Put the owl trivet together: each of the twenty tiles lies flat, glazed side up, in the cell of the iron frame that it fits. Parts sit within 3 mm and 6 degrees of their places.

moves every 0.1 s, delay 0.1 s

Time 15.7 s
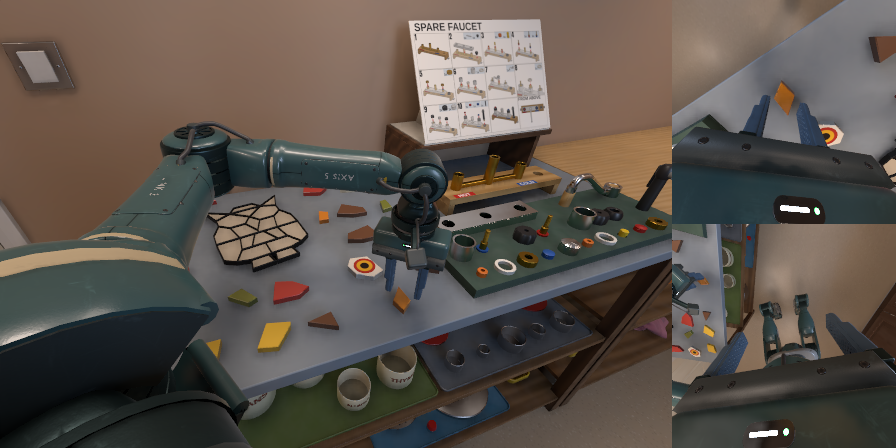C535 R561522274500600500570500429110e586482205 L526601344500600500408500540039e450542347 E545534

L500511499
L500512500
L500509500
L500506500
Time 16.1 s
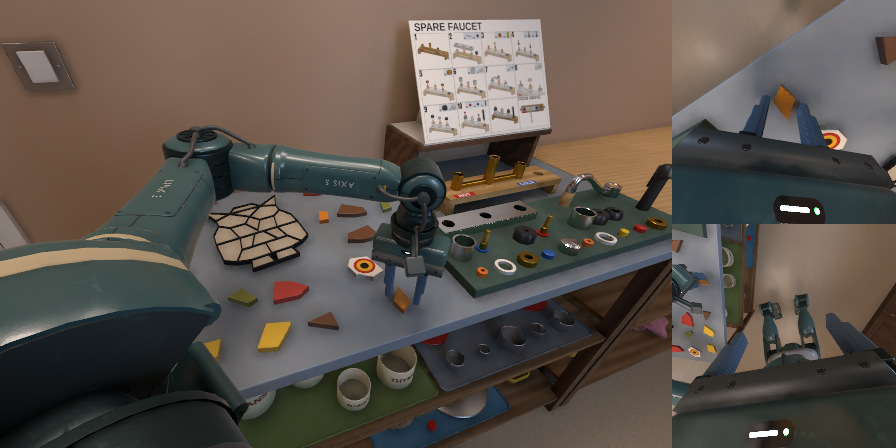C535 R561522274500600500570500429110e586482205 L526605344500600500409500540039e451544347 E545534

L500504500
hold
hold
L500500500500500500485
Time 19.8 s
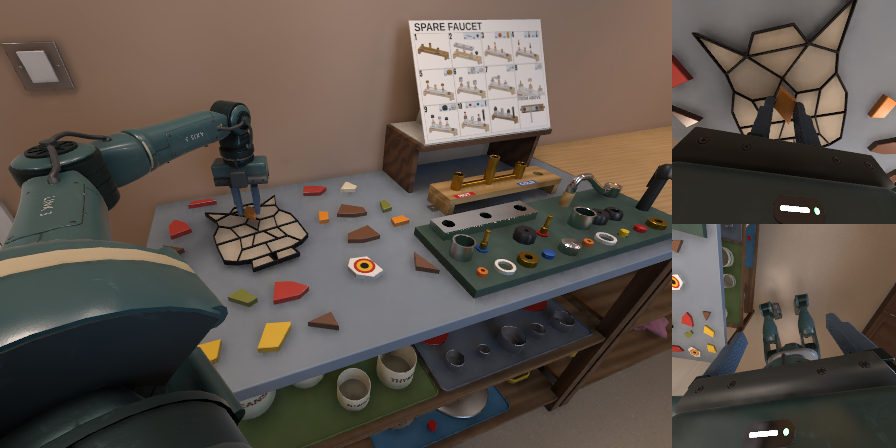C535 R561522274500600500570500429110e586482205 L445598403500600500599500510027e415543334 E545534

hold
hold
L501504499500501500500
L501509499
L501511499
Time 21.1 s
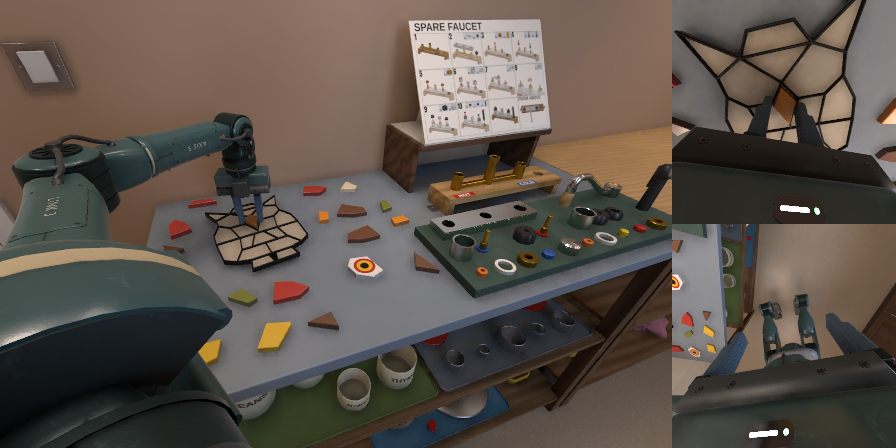C535 R561522274500600500570500429110e586482205 L446604402500600500600500509032e415544334 E545534

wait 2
L500493500
L498486501500500500509
L491481505502499501500
L482481511504497501513
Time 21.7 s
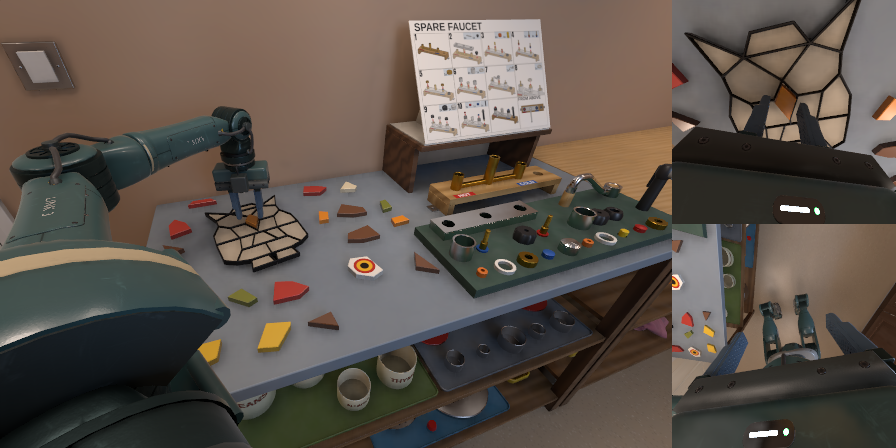C535 R561522274500600500570500429110e586482205 L445601403500600500600500509038e415543334 E545534

L471488518506494502500
L463496524508492503512
L457500528510492503500
L455501529511492503512
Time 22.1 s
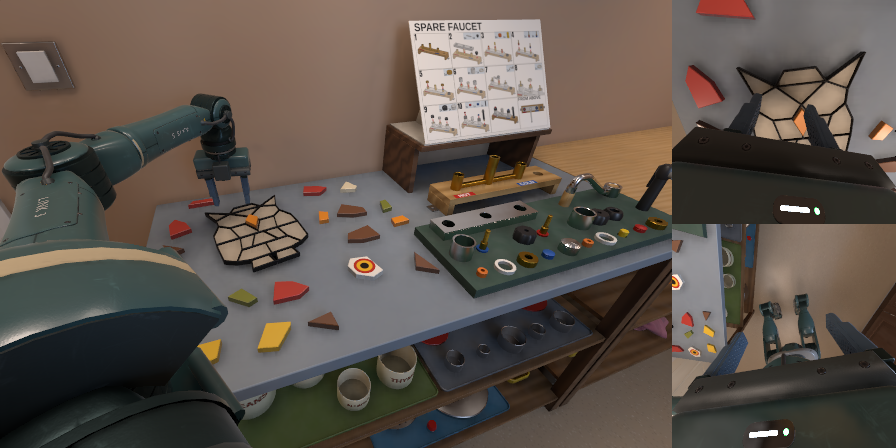C535 R561522274500600500570500429110e586482205 L434596410497600509598502517060e414543333 E545534

L456504528511492503500
L459507526511492502511
L465509522509493501500
L473509518507495501500
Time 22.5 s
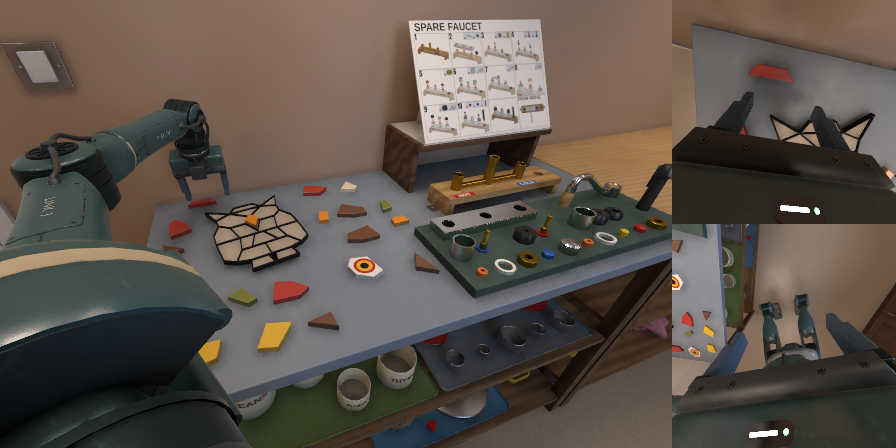C535 R561522274500600500570500429110e586482205 L413598423491596525595501530082e415543334 E545534

L483508512505497501500
L490507507503498501500
L496504503
L499502501
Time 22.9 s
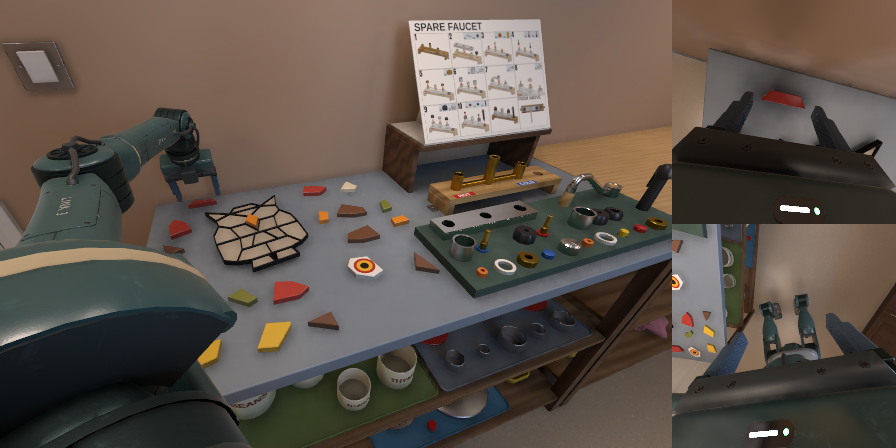C535 R561522274500600501570500429110e586482205 L406601427489595530594500535082e418545336 E545534

hold
hold
hold
L501506501501502500500
L501512501501503500500
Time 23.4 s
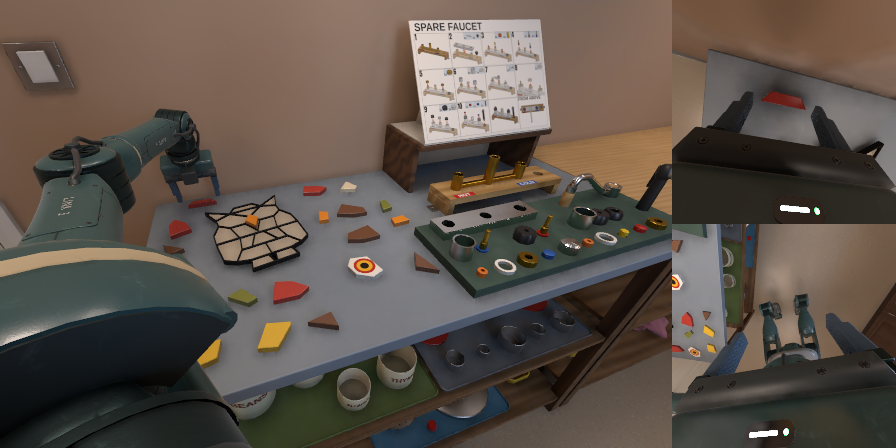C535 R561522274500600500570500429110e586482205 L406601427489595530594500534082e419545336 E545534

L501512500
L501509500
L500505500
L500503500
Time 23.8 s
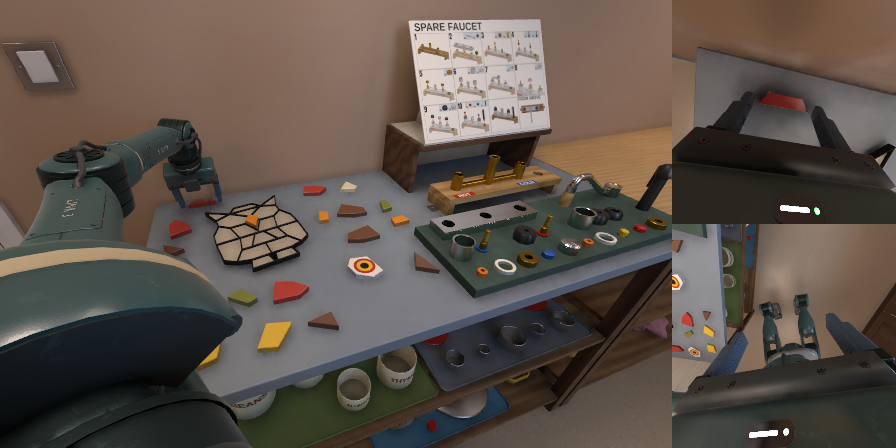C535 R561522274500600500570500429110e586482205 L407606428489594531595500532082e418546336 E545534

L500501500
hold
L500500500500500500485
L500500500
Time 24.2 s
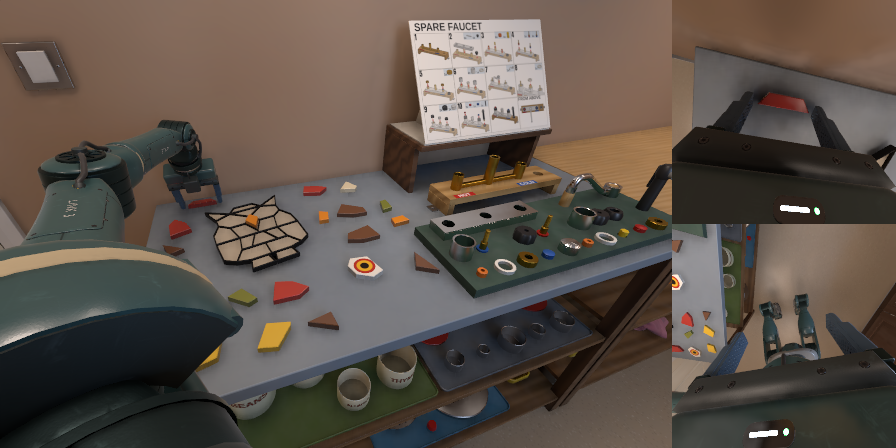C535 R561522274500600500570500429110e586482205 L407606428489594531595500532082e419546336 E545534

hold
hold
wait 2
L500493500
L501486499
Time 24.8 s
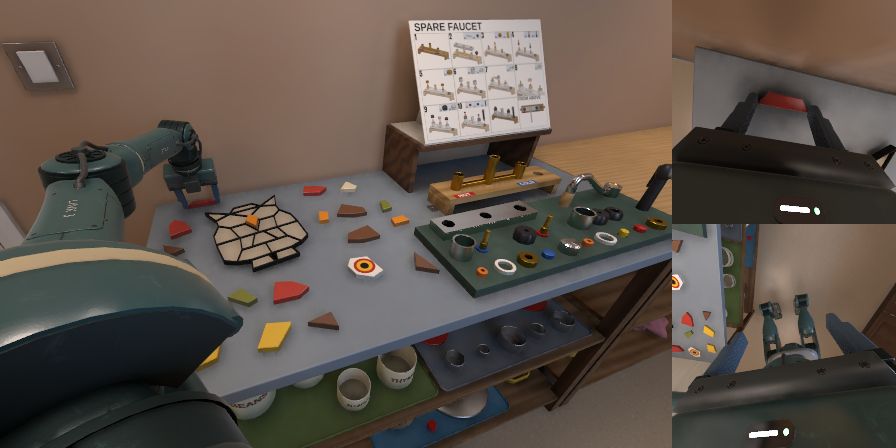C535 R561522274500600500570500429110e586482205 L407606428490594531595500532071e419546336 E545534

L509479497500499500500
L519477494500497500500
L531480491499494500500
L539486488499493500500
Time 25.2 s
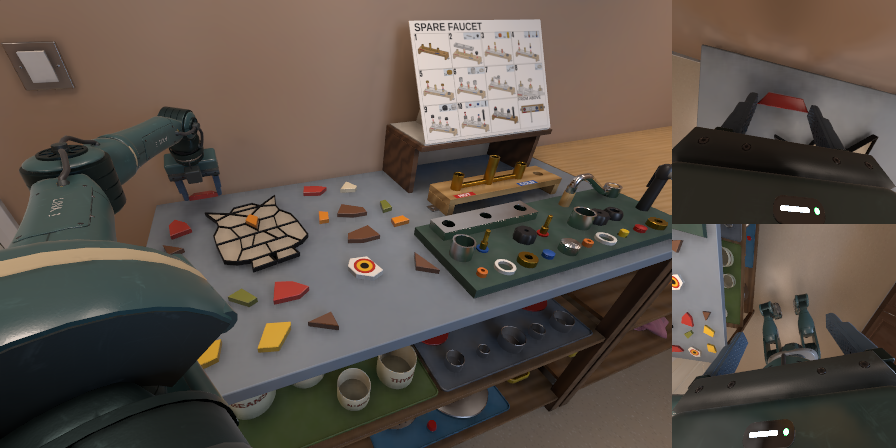C535 R561522274500600500570500429110e586482205 L411599426489594531594500534071e416544334 E545534

L542493487500493500500
L541499487500493500500
L536504489499493499500
L529507492499495499500
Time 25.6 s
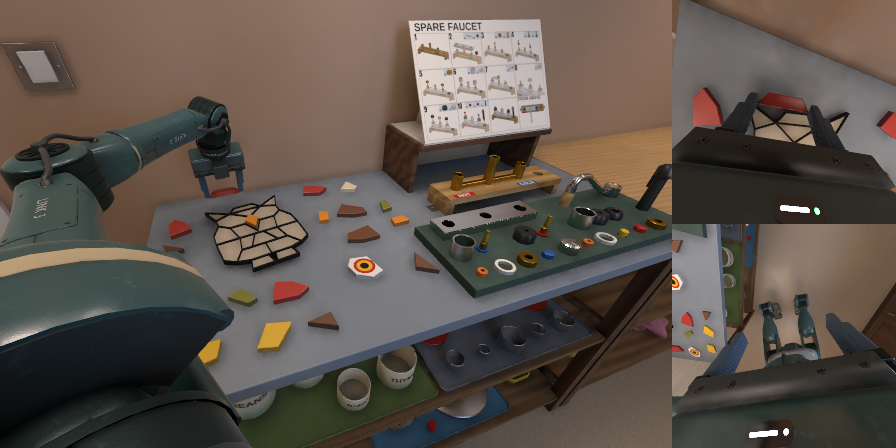C535 R561522274500600500570500429110e586482205 L426595422485594530590500543071e414543333 E545534

L519508494500497500500
L511506496500498500500
L505504499
hold
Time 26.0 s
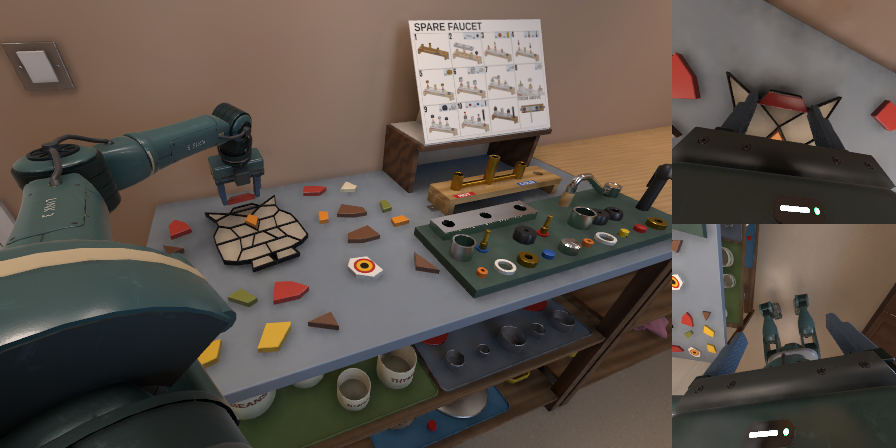C535 R561522274500600500570500429110e586482205 L437598418484594529587500549071e415544334 E545534

L500501500
hold
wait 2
L500504500
L500507500
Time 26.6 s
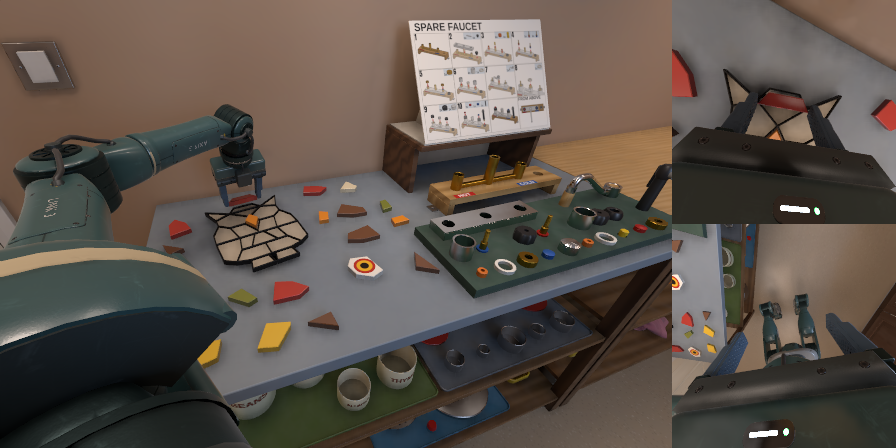C535 R561522274500600500570500429110e586482205 L437598418484595528587500549071e415544334 E545534

L500509500
L500509500
L500508500
L500505500
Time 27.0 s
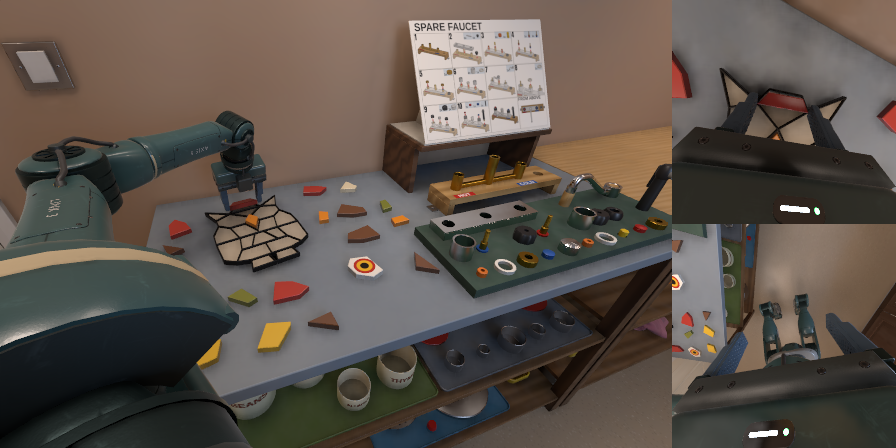C535 R561522274500600500570500429110e586482205 L437602418484595528587500549071e416545334 E545534

L500502500
L501501500500500500510
L501501500500500500504
hold
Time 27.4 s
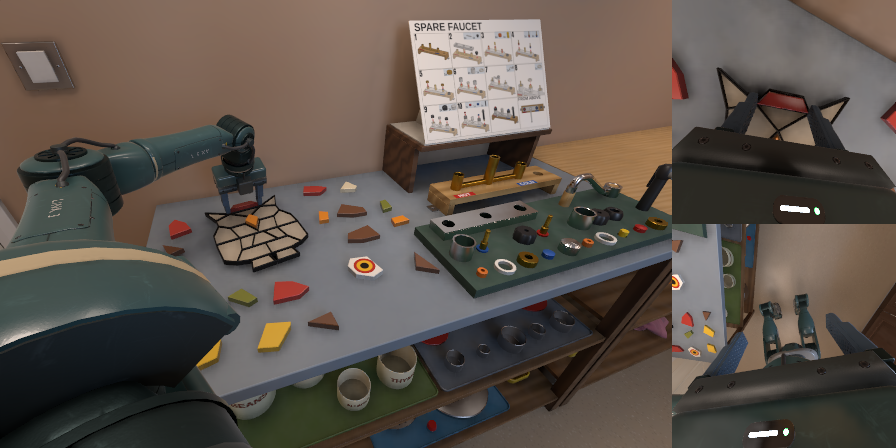C535 R561522274500600500570500429110e586482205 L437603418484594529587500549071e416545334 E545534

hold
hold
hold
hold
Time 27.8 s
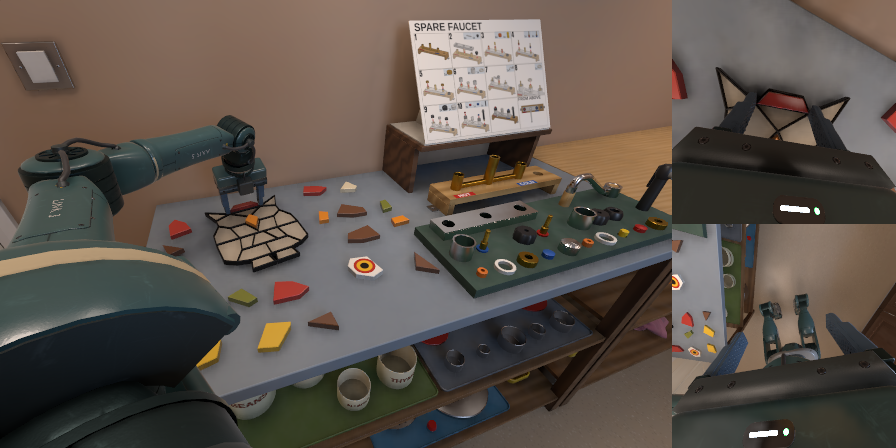C535 R561522274500600500570500429110e586482205 L437603418484594529587500549074e416545334 E545534

hold
L499493500
L498486498500499499493
L493481491499495497500
L487482481498489495493
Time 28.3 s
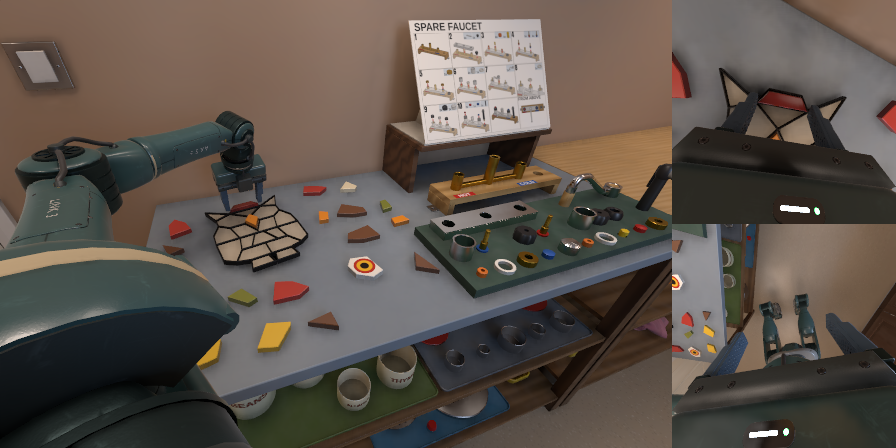C535 R561522274500600500570500429110e586482205 L437601418484594529587500549070e415544334 E545534

L478488469496483493500
L471496460494478491492
Re500500500 L467499455493474490500e468497468
L466500453493473490493
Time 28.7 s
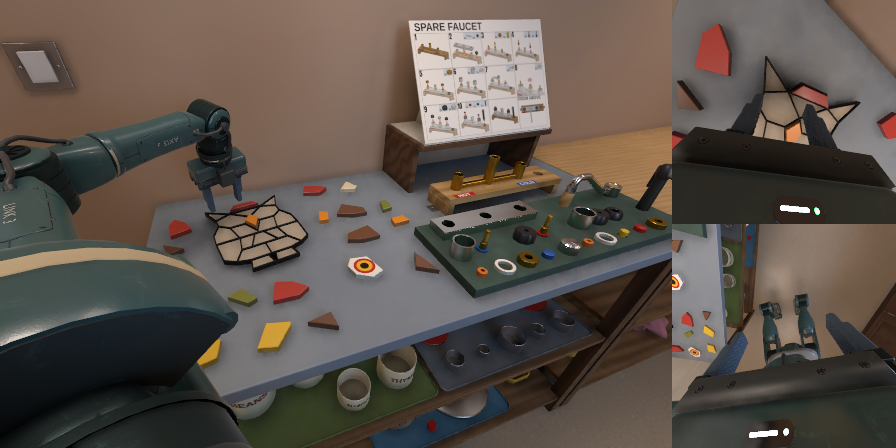C535 R561522274500600500570500429110e586482205 L428595406488597520572495569053e405541325 E545534

L468505453492473491500
L469509455492474492492
L474510463493479494500
L479510471494484496500e488501479
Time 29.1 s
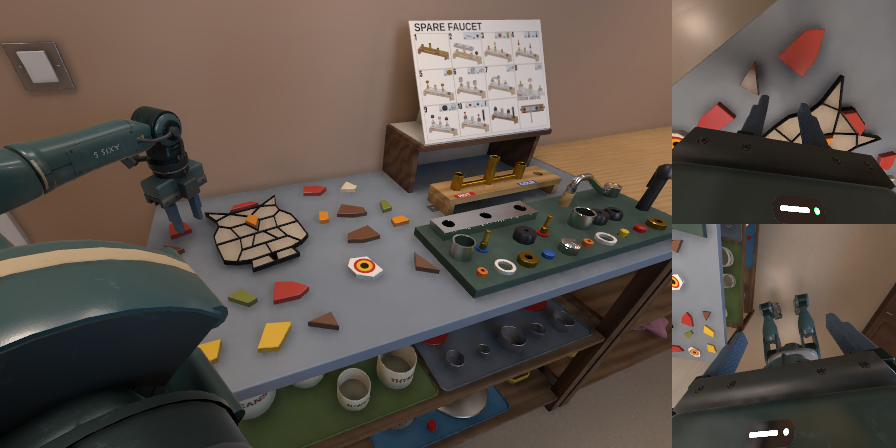C535 R561522274500600500570500429110e586482205 L415597386496600507539495592038e393540310 E545534

L487509481496489497500
L492507489498493499500
L496504496499497500500
L499502499
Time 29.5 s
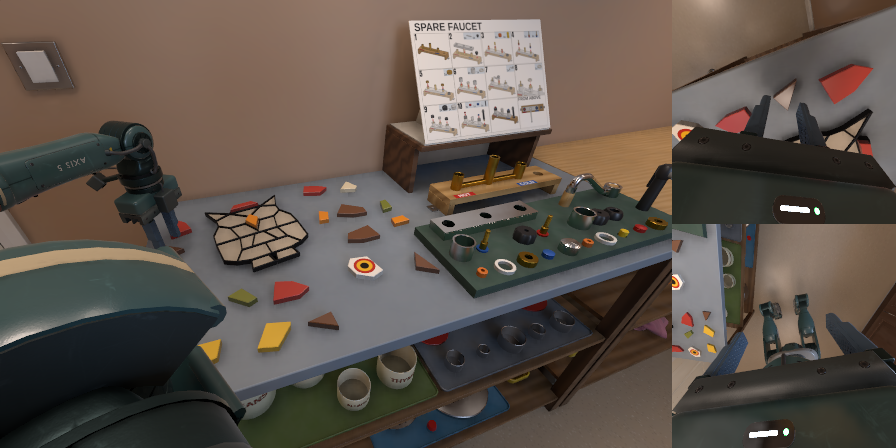C535 R561522274500600500570500429110e586482205 L408601377500600501521499598037e389541303 E545534

hold
hold
hold
L501506501
L502511501500501500500
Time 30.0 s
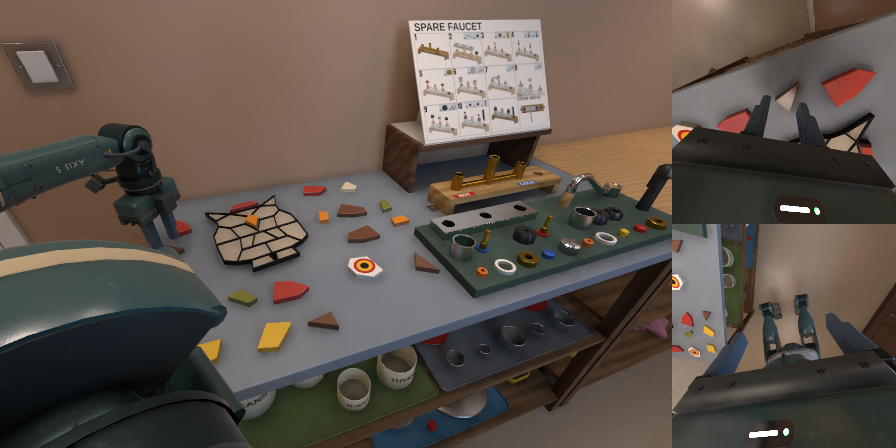C535 R561522274500600500570500429110e586482205 L408601376500600500521500598037e389540303 E545534

L501512500
L500510500
L500506500
L500503500
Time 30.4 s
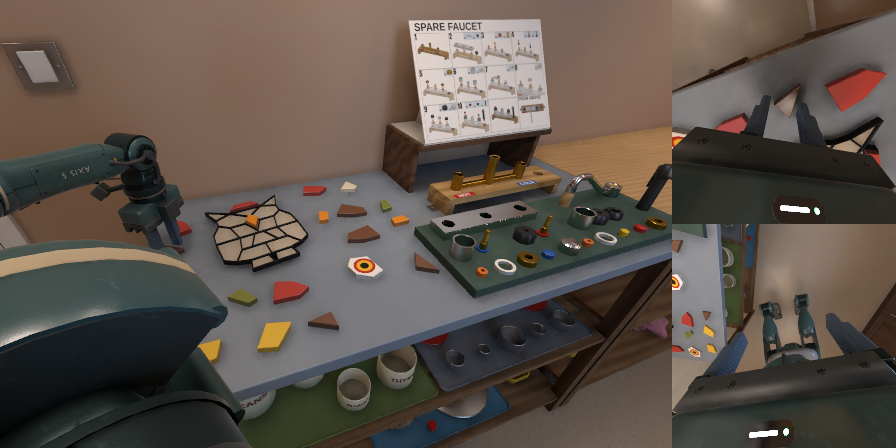C535 R561522274500600500570500429110e586482205 L408606377500600500522500598037e390541304 E545534

hold
hold
L499501500500500500486
hold
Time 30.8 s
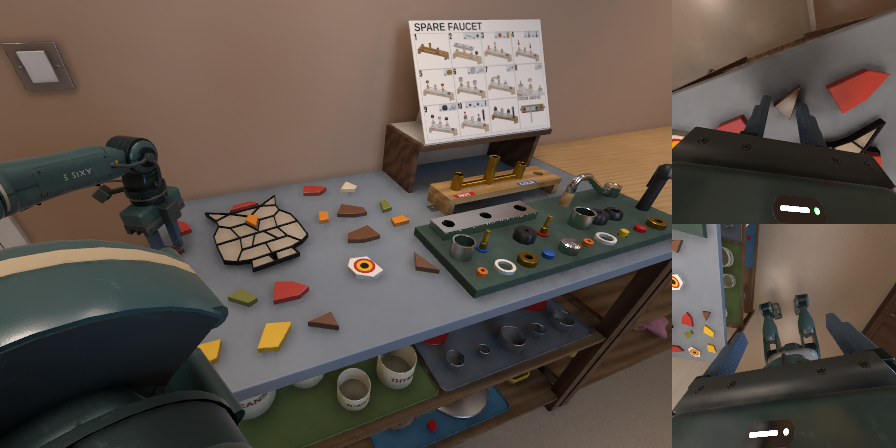C535 R561522274500600500570500429110e586482205 L408607377500600500522500598037e390541304 E545534

L500500500
hold
hold
L500500500500500500495
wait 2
L500493500
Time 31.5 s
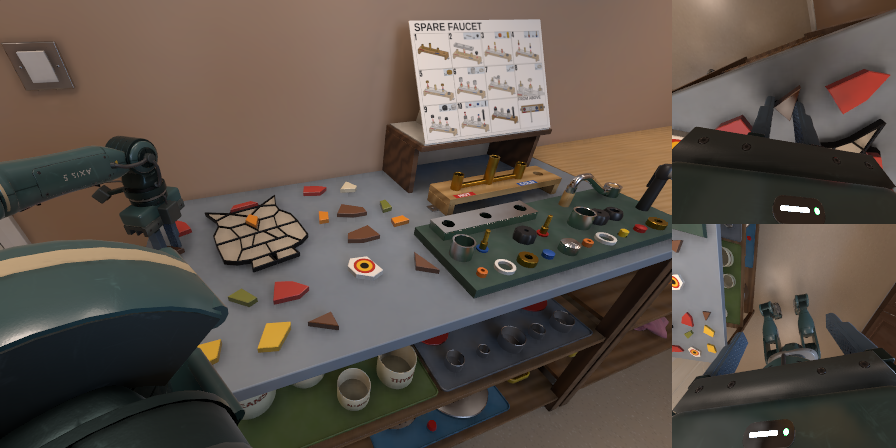C535 R561522274500600500570500429110e586482205 L408607377500600500522500598027e390540304 E545534

L501486501
L504480509499499500500
L509477519499497500500
L515479532500496500500
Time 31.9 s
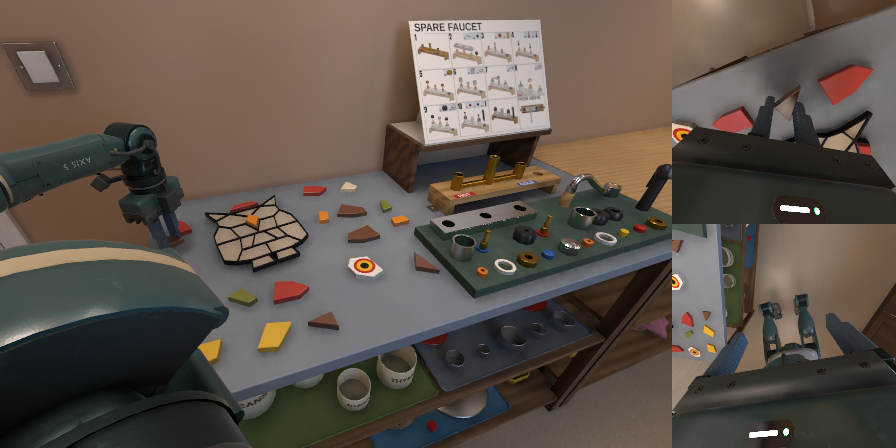C535 R561522274500600501570500429110e586482205 L409600379500600500521500598027e390540305 E545534

L519484541500495500500
L521492544500494500500
L520500543500494500500
L517506538501495500500
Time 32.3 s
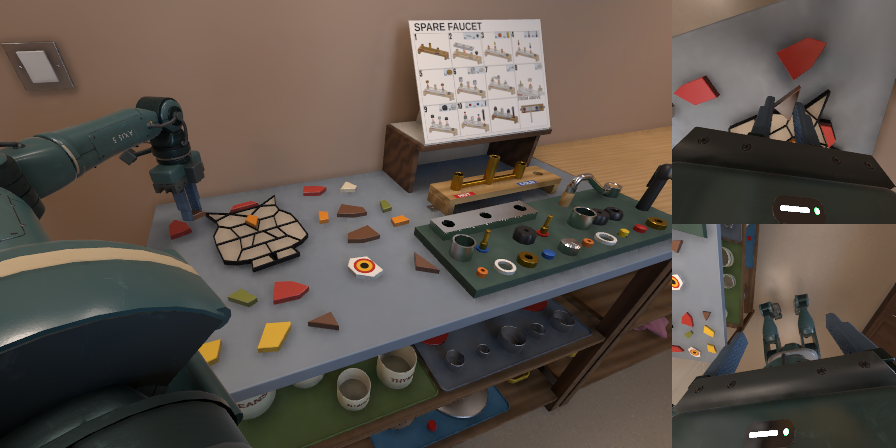C535 R561522274500600500570500429110e586482205 L417595396500600499512501599027e401541321 E545534

L514509530501496500500
L509509520501497501500
L505506512
L501504505
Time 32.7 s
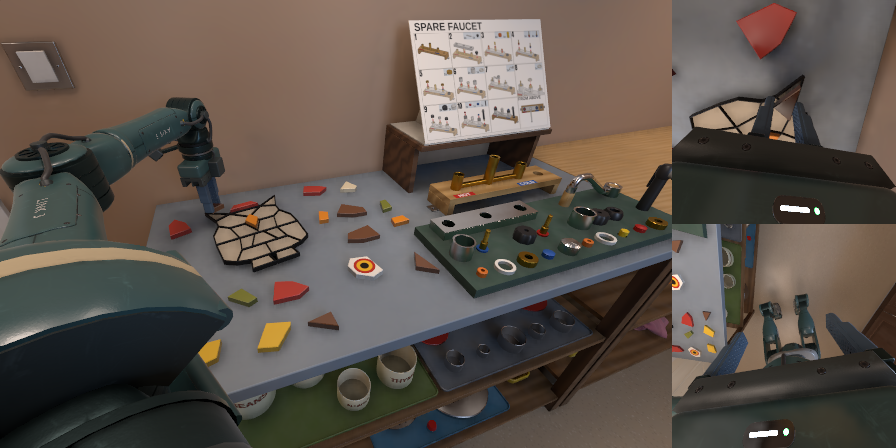C535 R561522274500600500570500429110e586482205 L423598408500600500507500600027e413543333 E545534

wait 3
L500500500
hold
L500501500
L500504500500499500500
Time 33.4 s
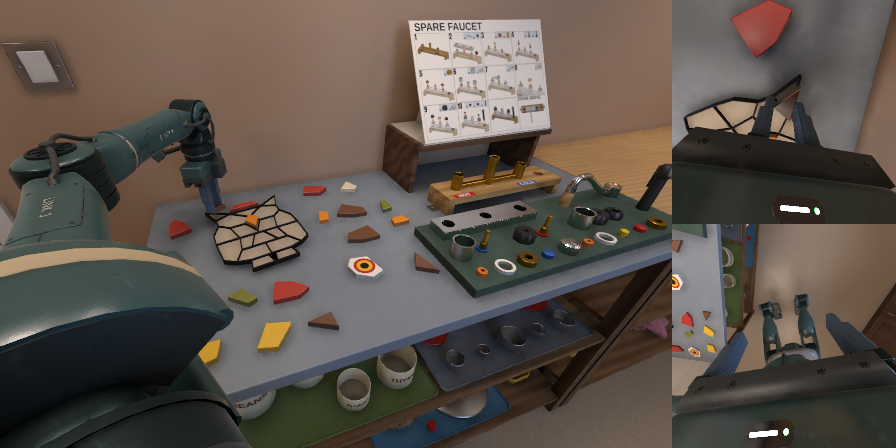C535 R561522274500600500570500429110e586482205 L423599409500600500507500600027e415543334 E545534

L499508500
L499510500
L500510500
L500507500
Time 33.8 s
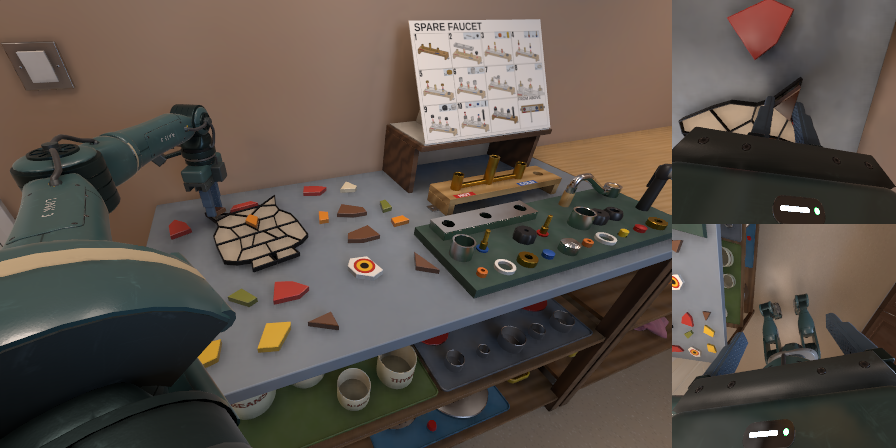C535 R561522274500600500570500429110e586482205 L423602409499600500506500600027e415544334 E545534

L500504500
L500502500
L500501500500500499510
L500501500500500499505
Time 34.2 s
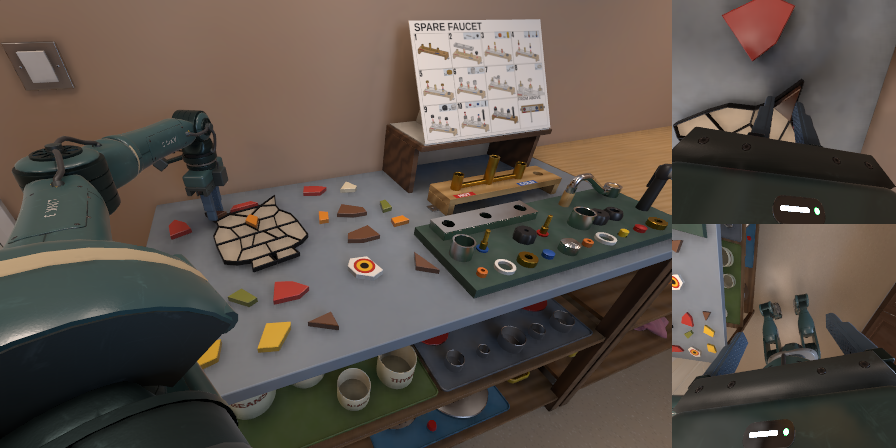C535 R561522274500600500570500429110e586482205 L423604409500600500506500600027e415544334 E545534

hold
hold
hold
hold
L500493500
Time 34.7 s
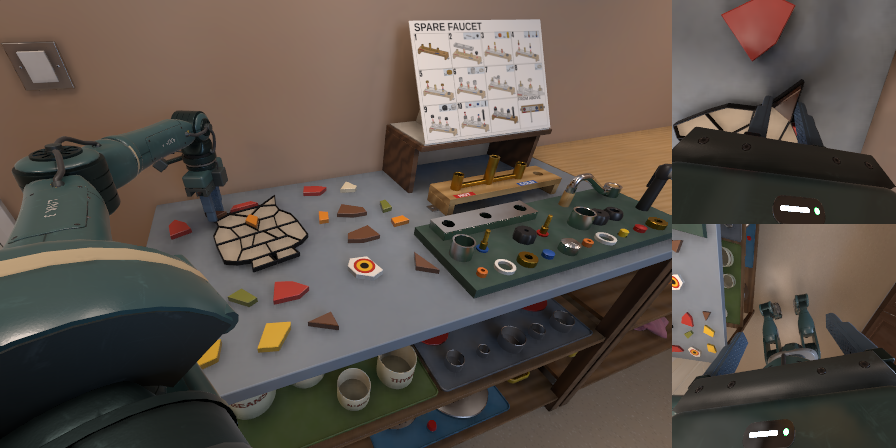C535 R561522274500600500570500429110e586482205 L423604409500600500506500600032e415544334 E545534

L499487499500499500514
L491484496500491500500
L481487493499481500526
L470492488499470500500
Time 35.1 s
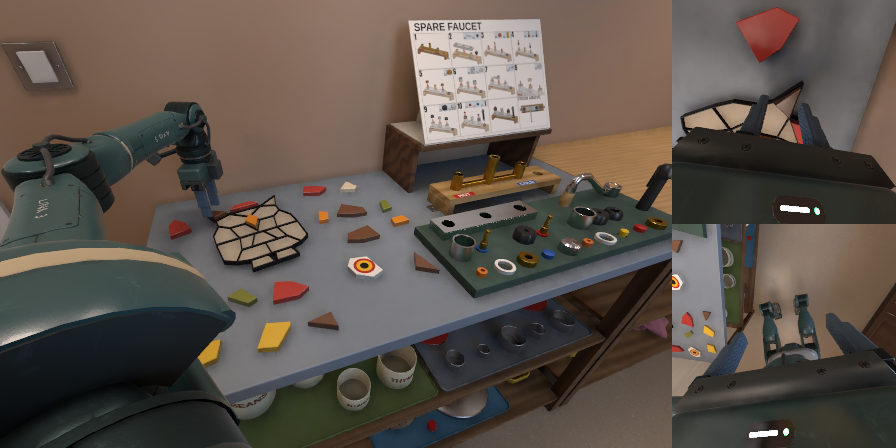C535 R561522274500600500570500429110e586482205 L421600408500600500501500600043e414543333 E545534

L462498485500462500522
L464504485500464500500
L471508488499471500500
L482509493499480500500
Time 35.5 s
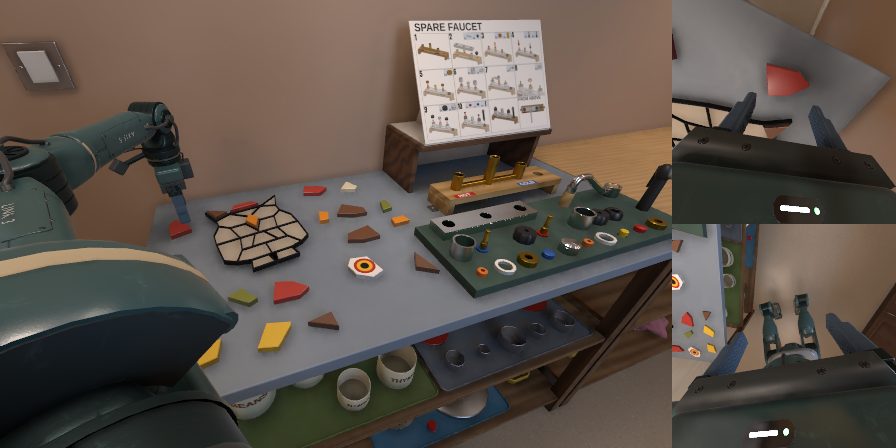C535 R561522274500600500570500429110e586482205 L405599402500600500449500586074e406542327 E545534

L489507496500488500500
L495504498
hold
hold
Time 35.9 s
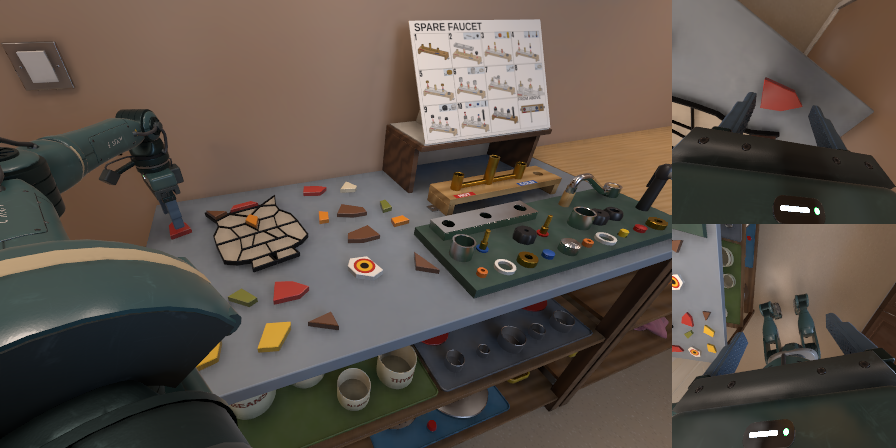C535 R561522274500600500570500429110e586482205 L401601400500600500436500577074e404541325 E545534

hold
L501506501
L502511501500501500500
L501512500
L500510500
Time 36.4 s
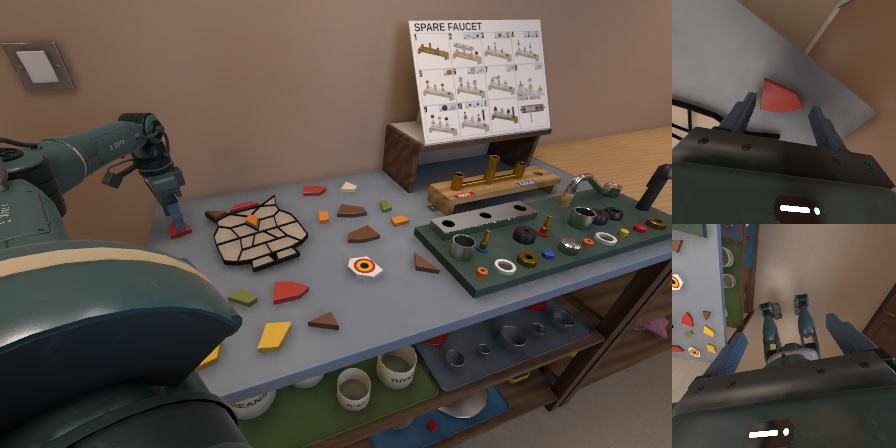C535 R561522274500600500570500429110e586482205 L401604400500600500437500577074e405542325 E545534

L500506500
L500503500
L500501500
hold
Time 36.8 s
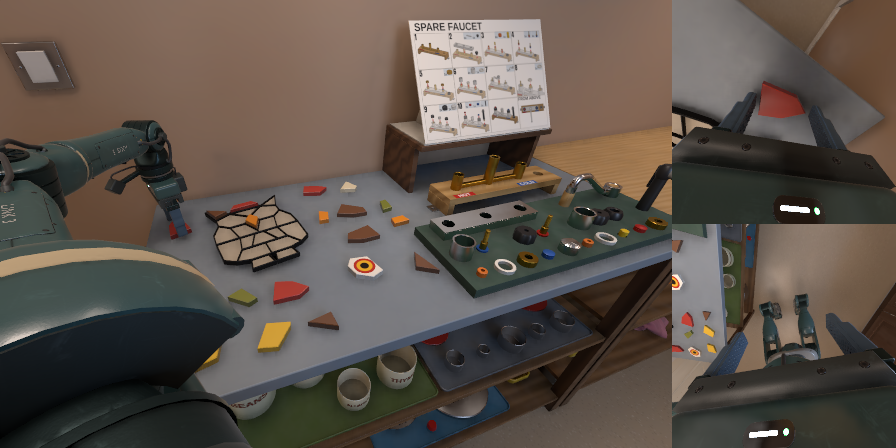C535 R561522274500600500570500429110e586482205 L401607400500600500437500578074e405542325 E545534

L500500500500500500486
hold
hold
hold
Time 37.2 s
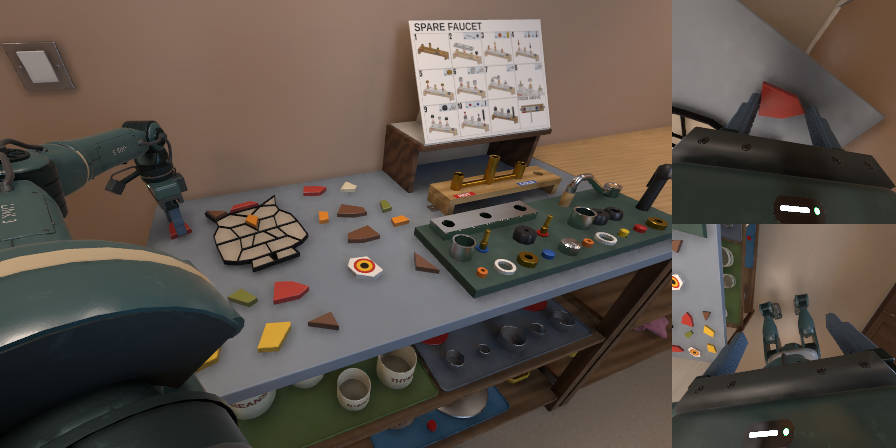C535 R561522274500600500570500429110e586482205 L401607400500600500437500578064e405542325 E545534

hold
L500500500500500500495
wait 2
L500494500
L502486500
L511479501500501500500
L523476503500502500500
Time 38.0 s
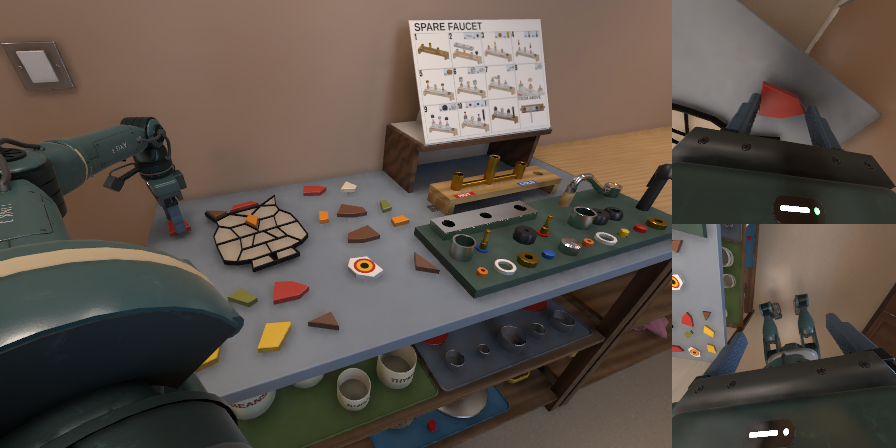C535 R561522274500600500570500429110e586482205 L402604400500600500437500578064e405542325 E545534

L537476506500503500500
L547479507500504500500
L554487508499504500500
L556495508499504500500
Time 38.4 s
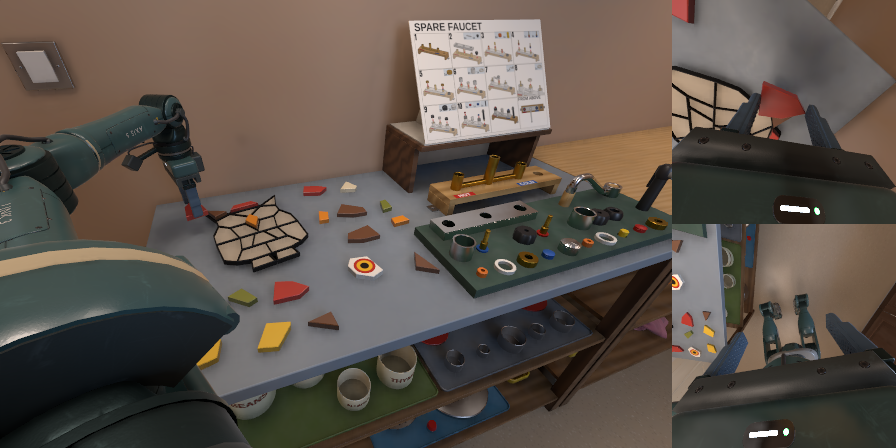C535 R561522274500600500570500429110e586482205 L414595402500600500440500580064e407542327 E545534

L558500508500504500500
L557501508500505500500
L555504508500505499500
L551508507500504499500
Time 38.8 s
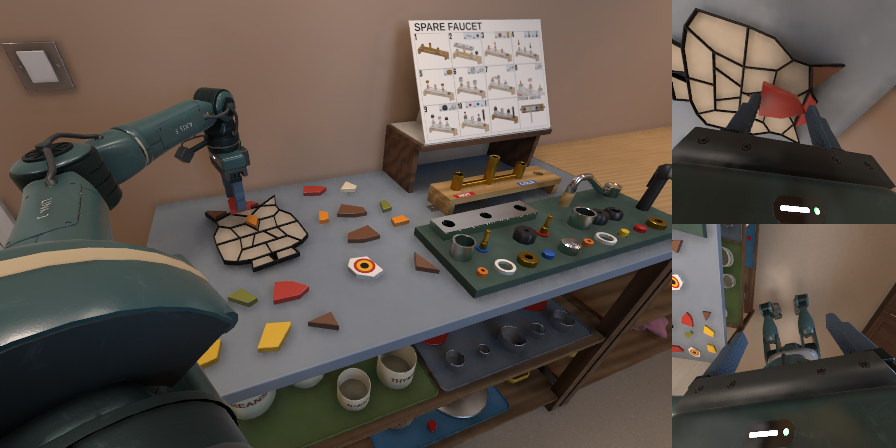C535 R561522274500600500570500429110e586482205 L441593406500600500446500584064e417544335 E545534

L543511506500503500500
L534511505500502500500
L522509503e513500506
L512506502500501500500
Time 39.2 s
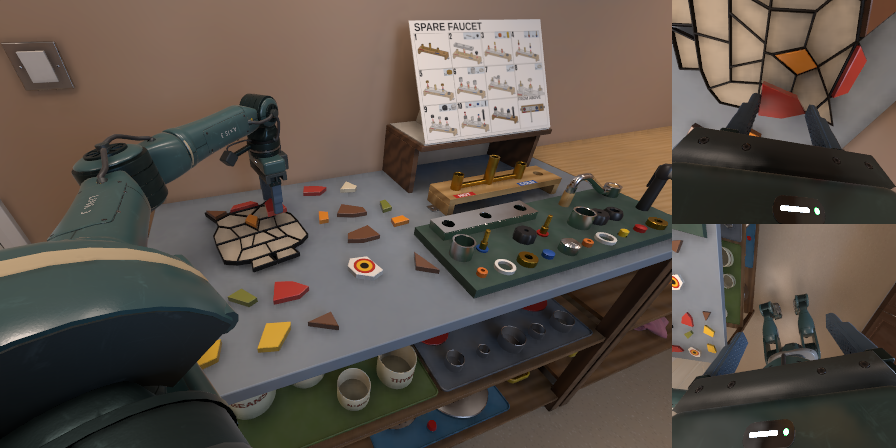C535 R561522274500600500570500429110e586482205 L460597408500600500450500587064e428546341 E545534

L505503501
hold
hold
hold
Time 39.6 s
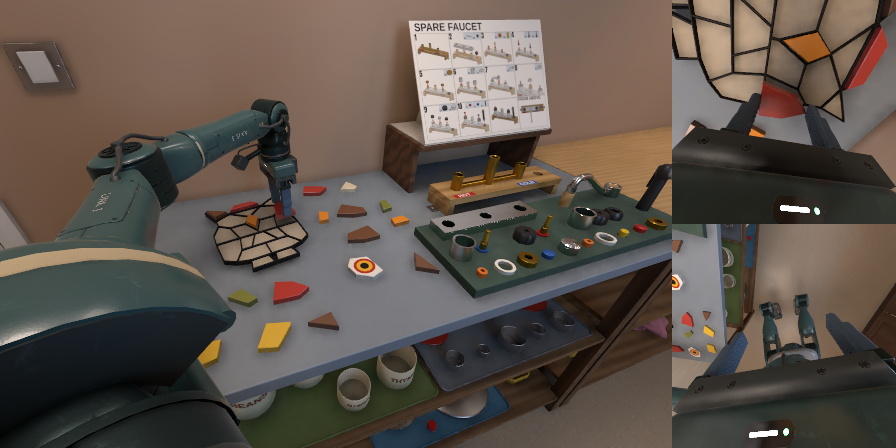C535 R561523274500600500570500429110e586482205 L463599409500600500451500587064e430546342 E545534

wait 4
L499503500
L499506500
L499509500
L500510500
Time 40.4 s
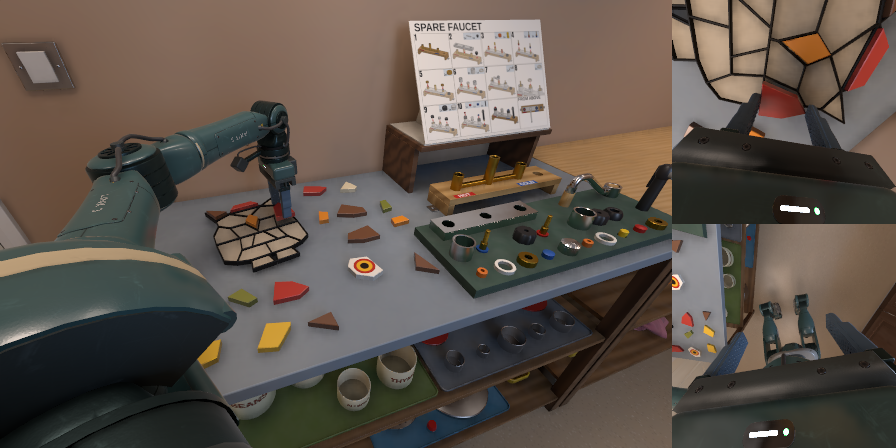C535 R561523274500600500570500429110e586482205 L463600409500600500451500587064e430547342 E545534

L500507500
L500504500
L499503500
L499503500500500500510
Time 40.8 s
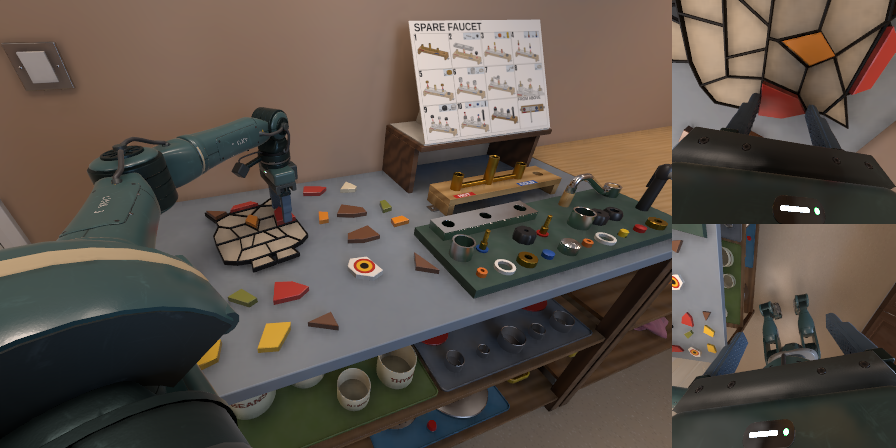C535 R561523274500600500570500429110e586482205 L463603409500600500451500587064e430547342 E545534

L499501500500500500504
hold
hold
hold
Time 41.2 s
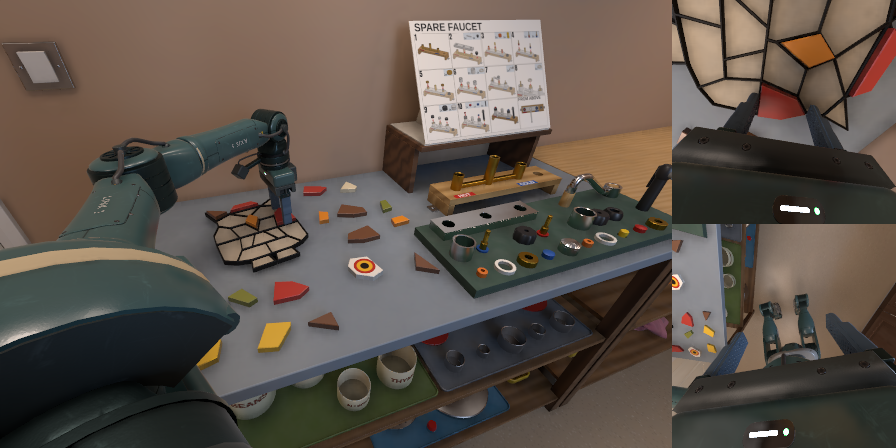C535 R561523274500600500570500429110e586482205 L463604409500600500451500587068e429548341 E545534

hold
L500493500
L501486498500500500496
L504480488500503501500
L509478477500506502494
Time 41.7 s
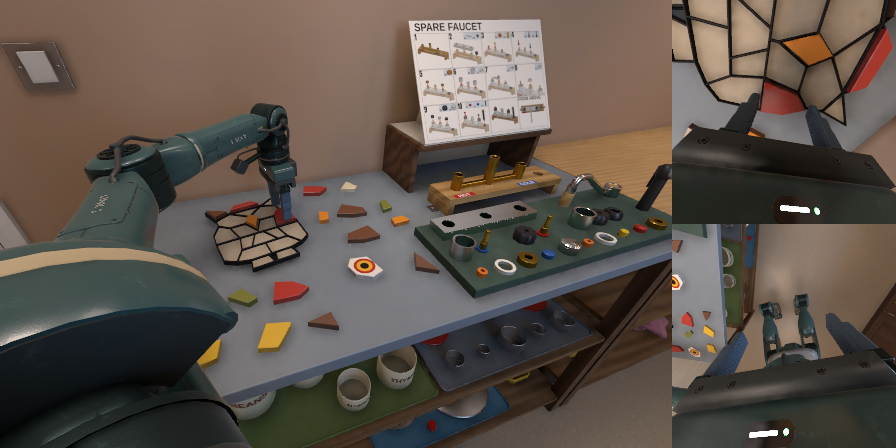C535 R561523274500600500570500429110e586482205 L463600408500600500451500587063e429547341 E545534

L515483463500509502500
L519492452500512502496
L521498445500514502500
L522500442499515503495
